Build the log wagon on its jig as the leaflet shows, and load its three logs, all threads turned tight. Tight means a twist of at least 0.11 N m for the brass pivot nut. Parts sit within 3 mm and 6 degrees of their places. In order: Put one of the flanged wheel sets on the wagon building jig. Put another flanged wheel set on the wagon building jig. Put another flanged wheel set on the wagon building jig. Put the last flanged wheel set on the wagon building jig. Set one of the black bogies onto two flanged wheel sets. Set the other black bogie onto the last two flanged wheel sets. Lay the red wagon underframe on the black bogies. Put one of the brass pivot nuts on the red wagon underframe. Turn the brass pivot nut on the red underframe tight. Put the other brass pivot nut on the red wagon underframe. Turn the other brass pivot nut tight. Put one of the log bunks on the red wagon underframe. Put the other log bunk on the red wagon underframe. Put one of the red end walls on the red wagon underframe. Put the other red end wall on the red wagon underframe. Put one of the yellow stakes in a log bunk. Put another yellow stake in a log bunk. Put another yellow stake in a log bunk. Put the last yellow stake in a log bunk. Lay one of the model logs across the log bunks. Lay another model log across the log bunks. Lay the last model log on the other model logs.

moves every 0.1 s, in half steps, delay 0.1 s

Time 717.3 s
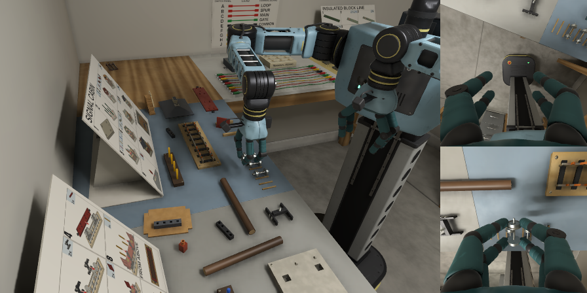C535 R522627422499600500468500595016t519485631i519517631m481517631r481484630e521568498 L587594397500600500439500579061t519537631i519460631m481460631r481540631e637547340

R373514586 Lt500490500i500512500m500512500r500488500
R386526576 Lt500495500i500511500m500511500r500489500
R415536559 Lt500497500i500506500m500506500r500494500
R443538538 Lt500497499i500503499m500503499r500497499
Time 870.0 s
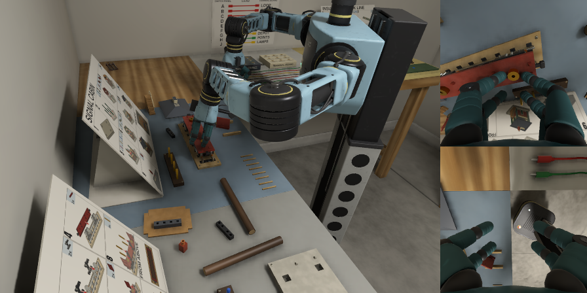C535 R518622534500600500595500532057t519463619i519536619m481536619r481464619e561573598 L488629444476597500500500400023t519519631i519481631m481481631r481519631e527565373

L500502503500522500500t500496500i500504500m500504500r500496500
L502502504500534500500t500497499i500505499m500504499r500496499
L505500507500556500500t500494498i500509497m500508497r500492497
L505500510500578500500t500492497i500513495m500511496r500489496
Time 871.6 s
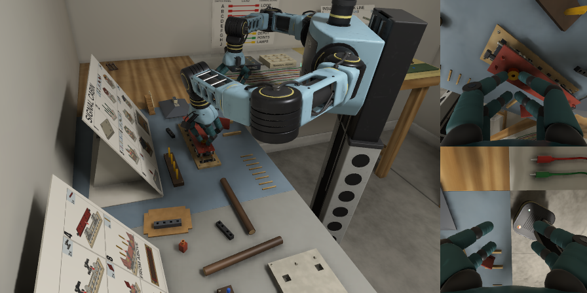C535 R519622534500600500595500532057t519463619i519536619m481536619r481464619e561573598 L495630447516597518425500567014t519514631i519484631m481491629r481509629e526566373

L507500482500652500500
L503500481500652500500t500497499i500506498m500501499r500499499e471496536
L500500482500652500500i500507498e475492532
L497500482501652498500e481492526
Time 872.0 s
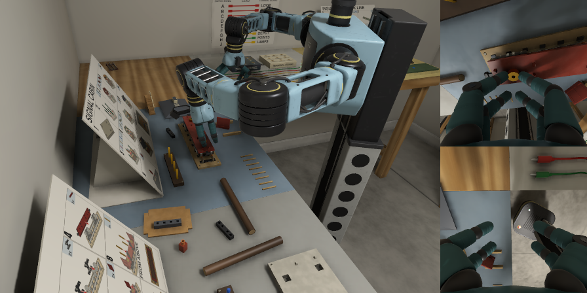C535 R518622534500600500595500532057t519463619i519536619m481536619r481464619e561573598 L496630444523597500500500600014t519515631i519485631m481489630r481510630e521566378

L493500483501652498500t500496499m500501499r500499499e485494521
L489500485500654500500i500508498m500501500r500498500e490490515
L485500490500654500500i500508497m500502500
L484500494500652500500
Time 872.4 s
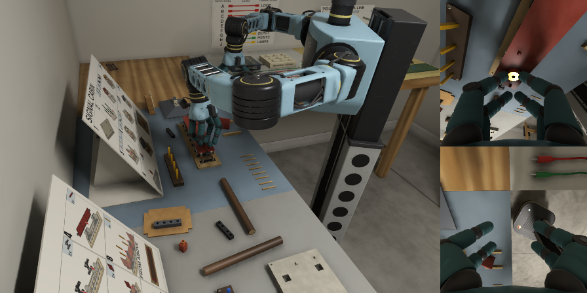C535 R518622534500600500595500532057t519463619i519536619m481536619r481464619e561573598 L495630441516597483575500566014t519515631i519485631m481491629r481509629e519565382

L484500497500652500500
L483500501500652500500i500506498m500499500r500501500
L483500504500652500500t500497499i500505498m500498500r500502500
L486500507500650500500i500504499m500497501r500503501e518492476
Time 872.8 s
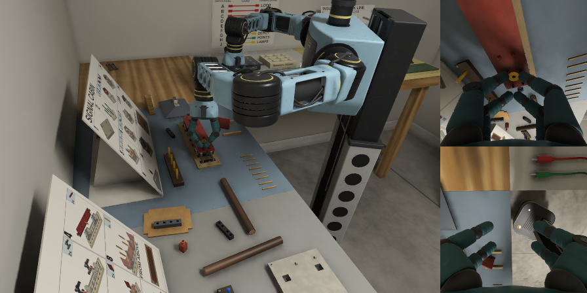C535 R518622534500600500595500532057t519463619i519536619m481536619r481464619e561573598 L492630440497597477599500487014t519515631i519485631m481492629r481508629e519564381

L489500509500636500500t500498500m500497501r500503501e518490479
L492500509500618500500i500503499m500499500r500501500
L495500509500588500500t500499500i500501500m500501500r500499500
L498500506500562500500t500501500i500499500m500500499r500500499
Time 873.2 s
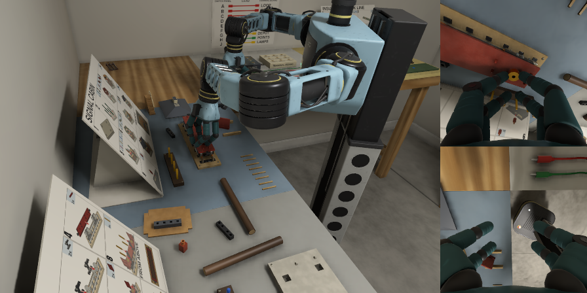C535 R519622534500600500595500532057t519463619i519536619m481536619r481464619e561573598 L489630441482597486562500421014t519515631i519485631m481489629r481510630e522563378

L500498503500532500500t500504500i500497500m500498500r500502500
L502496501500508500500m500497500r500503500
L503494497499484502500
L504494495499462502500m500496501r500504501
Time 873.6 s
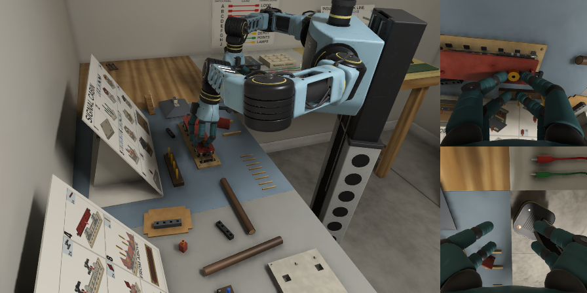C535 R518622534500600500595500532057t519463619i519536619m481536619r481464619e561573598 L488629442479597491540500408020t519518631i519482631m481488629r481511629e524563376

L507496492500436500500i500499500m500495501r500505501
L509498492500412500500m500495501r500505501
L512498492500388500500m500496501r500504501
L515498492499370502500m500497501r500503501
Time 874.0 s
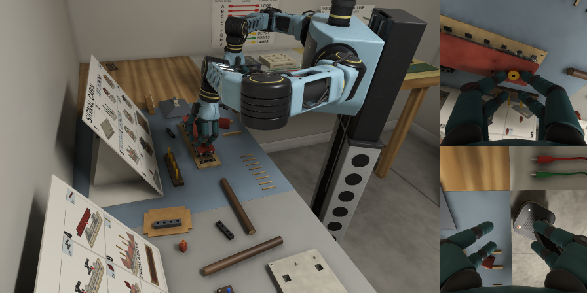C535 R518622534500600500595500532057t519463619i519536619m481536619r481464619e561573598 L489629441482597485564500424022t519519631i519481631m481484630r481516630e522563378

L517498493499360502500e482500524
L520500496499354502500
L520498499499352502500r500501500
L521498503498352499500
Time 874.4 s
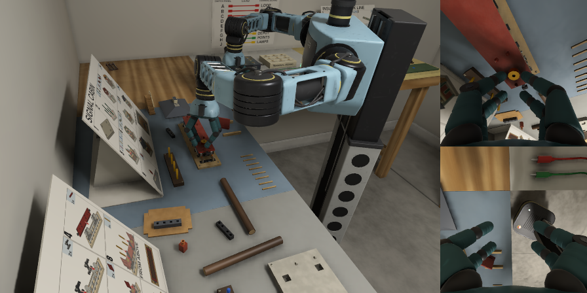C535 R518622534500600500595500532057t519463619i519536619m481536619r481464619e561573598 L492629440497597477599500487022t519519631i519481631m481481631r481518631e519563382

L519498506500352500500
L518500510500352500500
L515500513500352500500e509506487
L511500515498352499500e513504482
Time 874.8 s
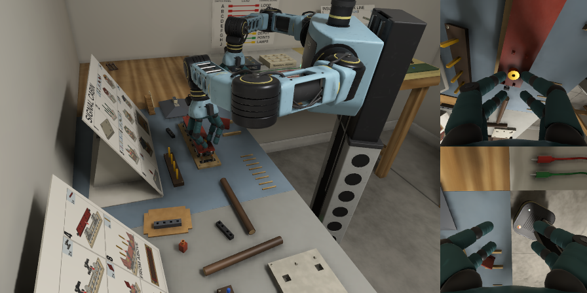C535 R518622534500600500595500532057t519463619i519536619m481536619r481464619e561573598 L495629441515597482576500565022t519519631i519481631m481481631r481519631e519565382

L507498517498350499500e517500478
L504500517498350499500e522504471
L501500517499350502500e526504467
L498500517500352500500e530504465
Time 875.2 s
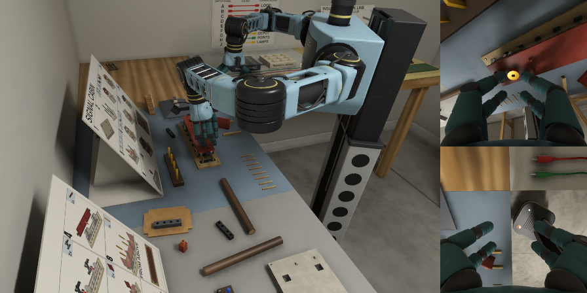C535 R518622534500600500595500532057t519463619i519536619m481536619r481464619e561573598 L496629444524597499504500600022t519519631i519481631m481481631r481519631e521566379

L494498516500352500500e530502465
L491498513500352500500e530502468
L488498511500352500500e528498474
L485500508500352500500e525494477
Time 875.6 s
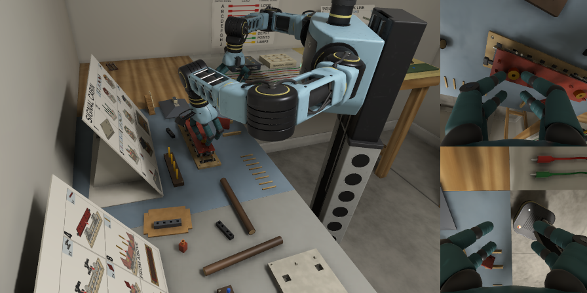C535 R518622534500600500595500532057t519463619i519536619m481536619r481464619e561573598 L495629447516597517429500570022t519519631i519481631m481481631r481519631e526566373

L485500505500352500500e522498477
L483498501500352500500e519498482
L484498497500350500500e511496491
L487500494500350500500
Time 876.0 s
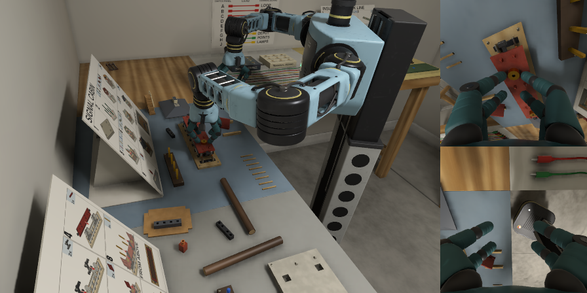C535 R518622534500600500595500532057t519463619i519536619m481536619r481464619e561573598 L492629448499597523400500496022t519519631i519481631m481481631r481519631e530565369

L487500491500350500500
L489498488502354501500
L491498487502364501500
L495498488500378503500
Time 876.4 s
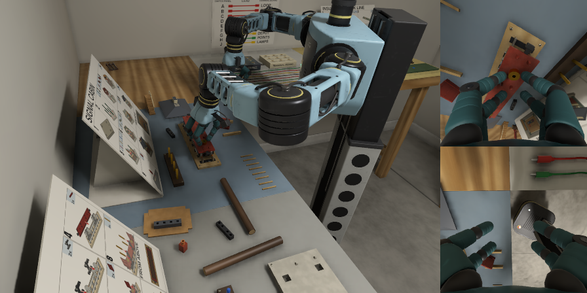C535 R518622534500600500595500532057t519463619i519536619m481536619r481464619e561573598 L489629447482597515436500423022t519519631i519481631m481481631r481519631e530565369

L498502490500402500500e478496523
L499504492500426500500
L501502493500454500500
L501500496
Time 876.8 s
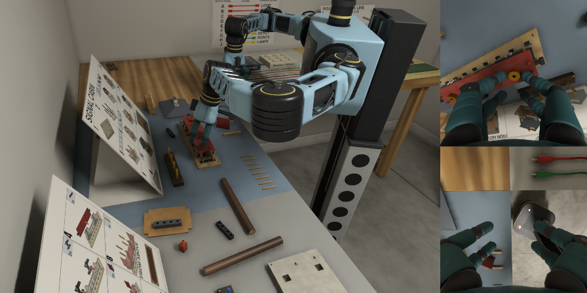C535 R518622534500600500595500532057t519463619i519536619m481536619r481464619e561573598 L488629444477597502494500400022t519519631i519481631m481481631r481519631e527565372

hold
hold
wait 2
L502500501500504500500t500495500i500505500m500505500r500496500
L502502501500510500500
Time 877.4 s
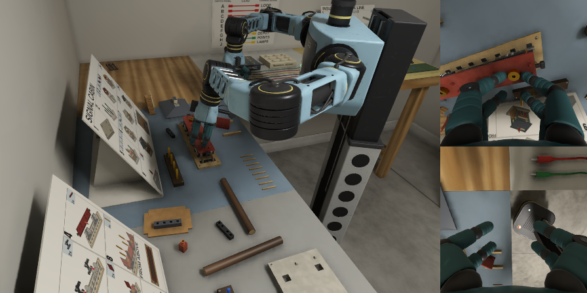C535 R518622534500600500595500532057t519463619i519536619m481536619r481464619e561573598 L488629444476597500500500400022t519519631i519481631m481481631r481519631e527565373

L503502503500522500500t500498500i500502500m500502500r500498500
L502502504500534500500t500497498i500505498m500504498r500496498
L503502508500556500500t500494497i500510496m500508496r500491496
L505502510502580501500t500493497i500511495m500510496r500490496
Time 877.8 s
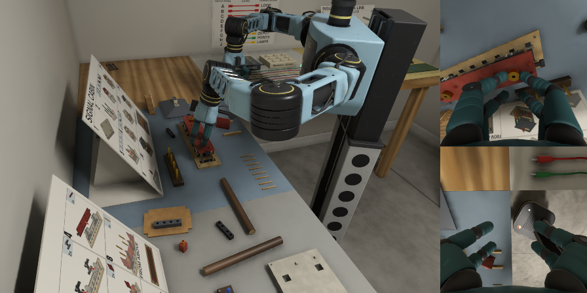C535 R519622534500600500595500532057t519463619i519536619m481536619r481464619e561573598 L488630444477597502491500400016t519516631i519484631m481485631r481516631e527565372

L508500512502608501500t499493498i500511496r500491497
L511500512502628501500m500505498e520498483
L514500512502642501500
L516500512502650501500t500493498
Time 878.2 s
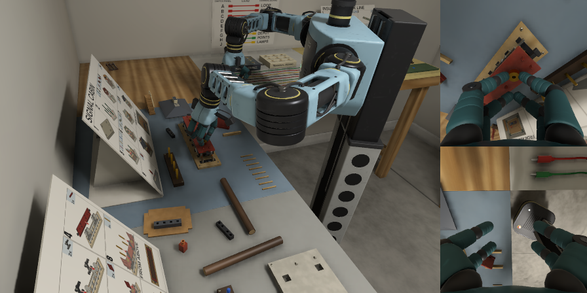C535 R518622534500600500595500532057t519463619i519536619m481536619r481464619e561573598 L489630446481597514442500419013t519515630i519486630m481493627r481507627e530566370

L519500509502652501500
L520500504502652501500
Re497500497 L520500501502652501500e481500516
L520500496501652498500e475500523
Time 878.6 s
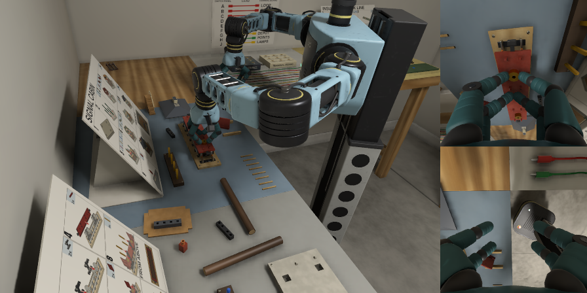C535 R518622534500600500595500532057t519463619i519536619m481536619r481464619e561573598 L492630448499597523400500498013t519514630i519486630m481493627r481507627e530566370

L519500493501654498500t500494498m500502500r500499500e471500528
L518500489501654498500e468502531
L515500486501652498500e468500533
L512500484500652500500i500509497m500501500r500499500e466496539
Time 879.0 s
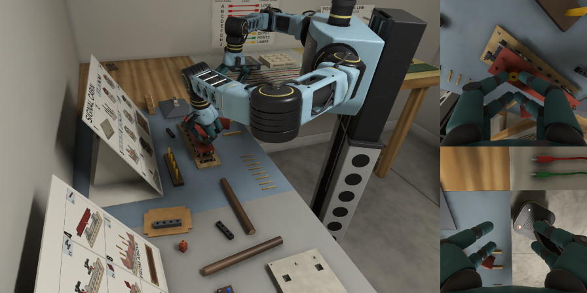C535 R518622534500600500595500532057t519463619i519536619m481536619r481464619e561573598 L495630447516597517425500567013t519514630i519485630m481493628r481507628e526566373

L507500482500652500500
L506500481500654500500t500495499m500500499r500500499
L500500482500654500500i500508497r500500499
L497500482500652500500t500496499m500499500r500501500
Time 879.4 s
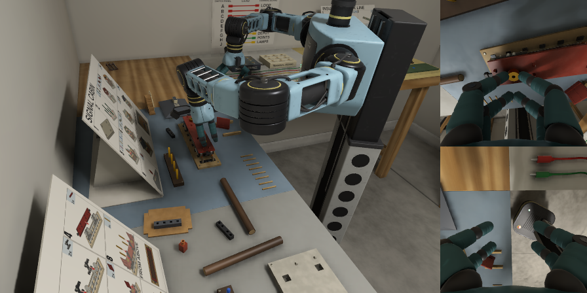C535 R519622534500600500595500532057t519463619i519536619m481536619r481464619e561573598 L496630444523597500500500600013t519515630i519485630m481493628r481507628e522565378

L493500483498652499500e483492522
L489500485498652499500e487490518
L486500488498652499500e491488513
L485500493500652500500e499492502
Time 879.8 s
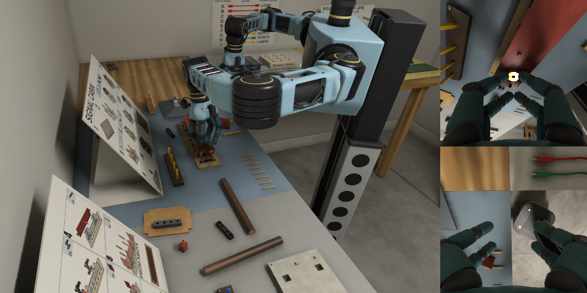C535 R518622534500600500595500532057t519463619i519536619m481536619r481464619e561573598 L495630441515597483575500566013t519514631i519485631m481492628r481508628e519565382

L484500497500652500500e503492497
L484500500500652500500e508490491
L485500503500652500500
L486500507500650500500
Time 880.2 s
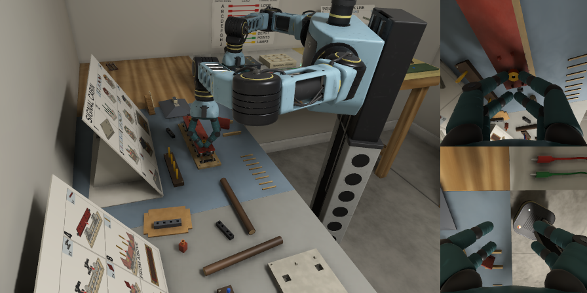C535 R518622534500600500595500532057t519463619i519536619m481536619r481464619e561573598 L492630440497597477599500488013t519514631i519485631m481492628r481508628e519563382

L488500508500638500500
L492500509499618502500t499497499i500506498
L495500509499590502500t500499499i500502499
L498500506499562502500t500501500i500499500m500499500r500501500
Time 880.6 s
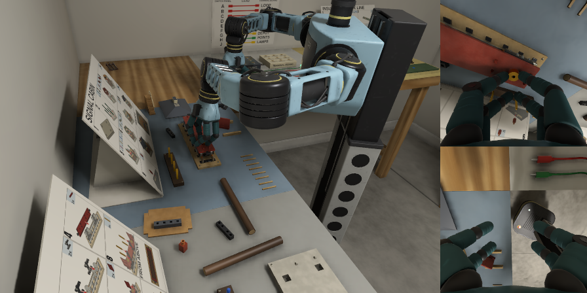C535 R519622534500600500595500532057t519463619i519536619m481536619r481464619e561573598 L489630442480597487556500417014t519515631i519485631m481492628r481508628e523563377

L500498503500532500500t500503500i500497500m500497500r500503500
L500496500500508500500t500503500i500497500m500496500r500504500
L501496498500482500500m500497500r500503500
L504494495500462500500i500499500m500496501r500503501
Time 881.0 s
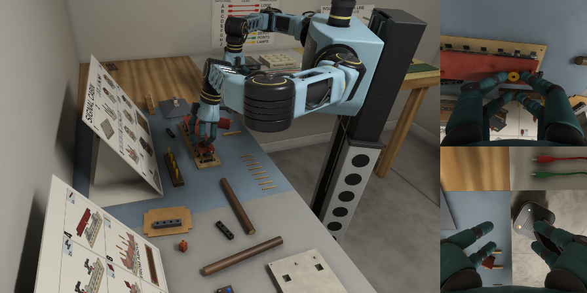C535 R518622534500600500595500532057t519463619i519536619m481536619r481464619e561573598 L489630442478597491540500408019t519517630i519482631m481490628r481511628e524563376

L508494494500436500500m500495502r500505502
L511496491500414500500t500501500m500494502r500506502e482492524
L513498491500388500500i500499500m500495502r500505502
L515498492499370502500t499501501m500496502r500504502
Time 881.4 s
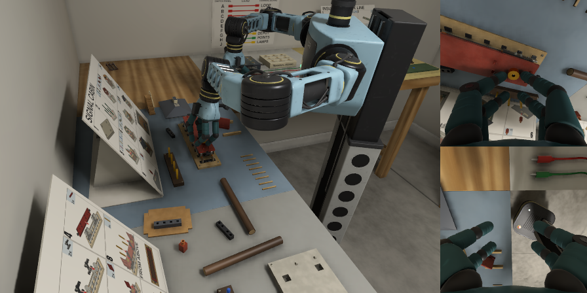C535 R518622534500600500595500532057t519463619i519536619m481536619r481464619e561573598 L489629441483597484570500428021t519519630i519482631m481484630r481516630e521562379

L517498493497358500500
L520500496497354500500
L520500499500352500500m500499500
L520498501499352502500
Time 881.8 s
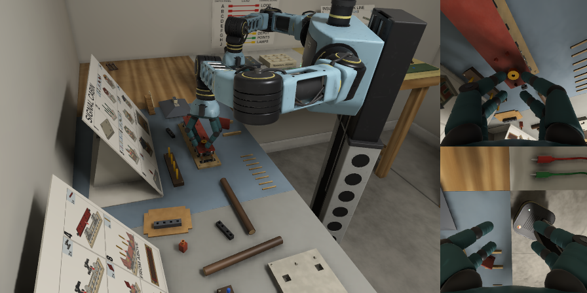C535 R518622534500600500595500532057t519463619i519536619m481536619r481464619e561573598 L492629440497597476599500488023t518519631i519481631m481481631r481519631e519563382

L519498506499352502500e499508502
L518498510499352502500e503502497
L515500513500352500500
L513500516500352500500
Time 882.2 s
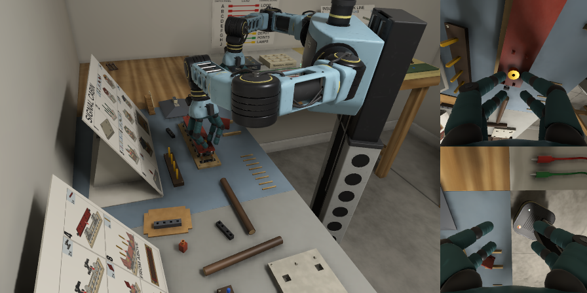C535 R518622534500600500595500532057t519463619i519536619m481536619r481464619e561573598 L495629441515597482576500565023t518519631i519481631m481481631r481519631e519564382

L507500517500352500500
L504500517500352500500
L501498517500350500500e526504467
L498498517500350500500e529500467
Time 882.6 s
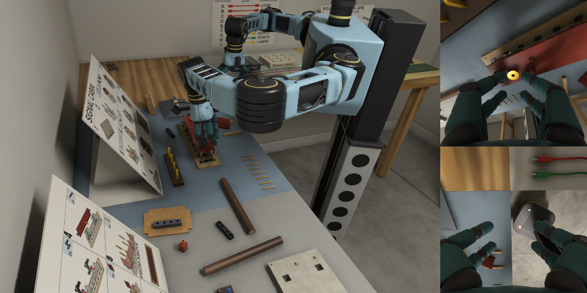C535 R518622534500600500595500532057t519463619i519536619m481536619r481464619e561573598 L496629444523597499504500600023t518519631i519481631m481481631r481519631e521566378

L494498516500350500500e529496470
L491500513500352500500
L488500511500352500500
L485498508500352500500
